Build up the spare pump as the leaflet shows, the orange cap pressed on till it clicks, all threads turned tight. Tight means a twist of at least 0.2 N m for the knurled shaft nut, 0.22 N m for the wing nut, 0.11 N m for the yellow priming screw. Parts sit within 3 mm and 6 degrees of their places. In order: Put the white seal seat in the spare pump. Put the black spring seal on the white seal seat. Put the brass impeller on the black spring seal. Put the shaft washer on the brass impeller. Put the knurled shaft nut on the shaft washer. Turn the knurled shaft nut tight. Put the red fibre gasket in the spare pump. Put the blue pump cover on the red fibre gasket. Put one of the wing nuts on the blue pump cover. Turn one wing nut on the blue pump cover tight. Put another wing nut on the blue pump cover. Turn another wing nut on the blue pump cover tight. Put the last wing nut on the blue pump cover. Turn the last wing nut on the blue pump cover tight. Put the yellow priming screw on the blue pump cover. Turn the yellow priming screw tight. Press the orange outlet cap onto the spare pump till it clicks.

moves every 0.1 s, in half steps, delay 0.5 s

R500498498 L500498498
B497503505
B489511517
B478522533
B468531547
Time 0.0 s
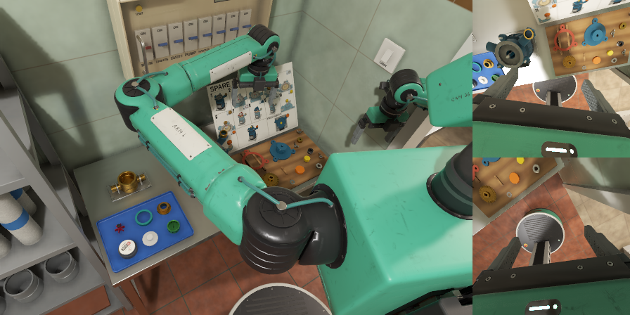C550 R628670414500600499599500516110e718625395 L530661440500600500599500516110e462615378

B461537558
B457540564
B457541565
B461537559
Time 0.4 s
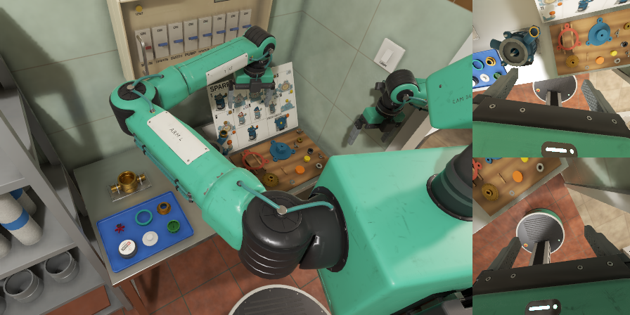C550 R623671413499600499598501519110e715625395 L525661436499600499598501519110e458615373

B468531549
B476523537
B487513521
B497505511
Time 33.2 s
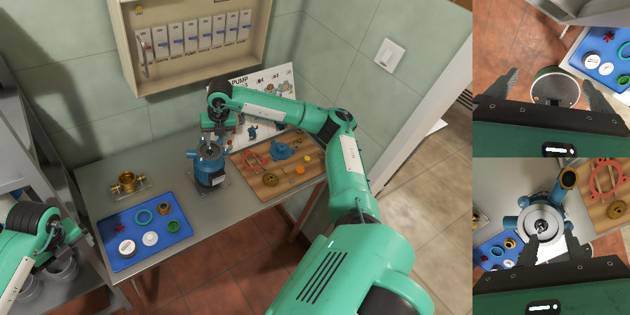C550 R506696425500600501598500520044e596657415 L414701322500600500562500578110e405654230

R574572496
R572572496
R572572496
R572572496
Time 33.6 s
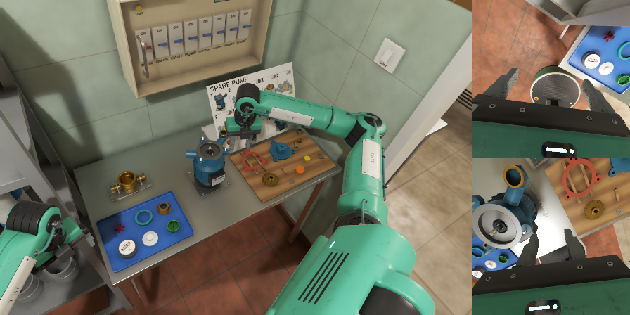C550 R527700425500600500598500520044e616656410 L414700322500600500562500578110e405654230

R572572496
R570572497
R552564496
R532554497
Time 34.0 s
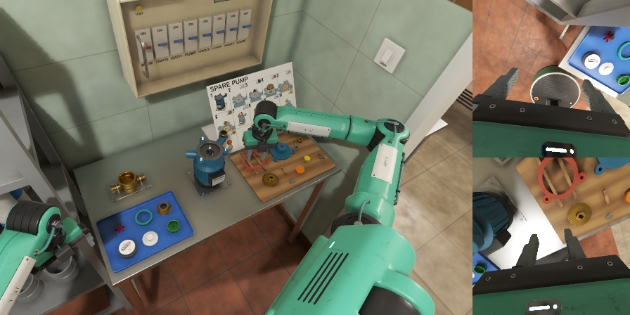C550 R542716424500600500598500520044e632654403 L414700322500600500562500578110e405654230

R516534496
R506512499
hold
hold
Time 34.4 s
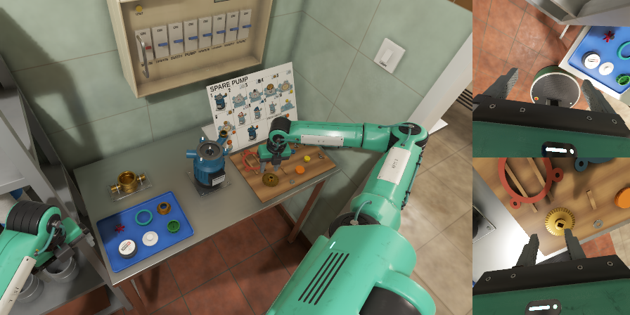C550 R557732424500600500598500520044e642651397 L414700322500600500562500578110e405654230

R502508498
R504520498
R504526498
R502522498
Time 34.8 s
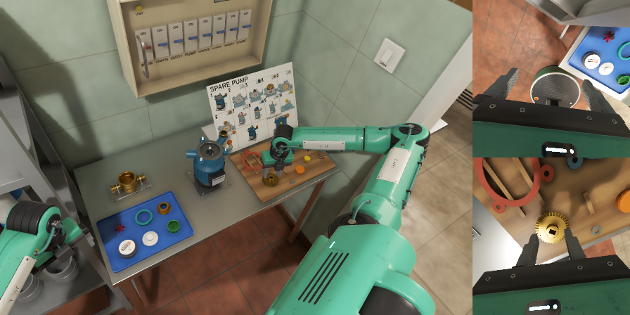C550 R560738424500600500598500520044e643650396 L414700322500600500562500578110e405654230

R500512498
R500504498
R500500498
hold
R500498498502500500460
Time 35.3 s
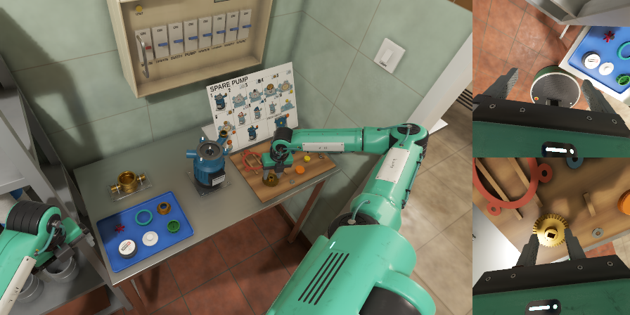C550 R561742424500600500598500520044e643651396 L414700322500600500562500578110e405654230

R500498498502500500460
R500498496500500500468
hold
hold
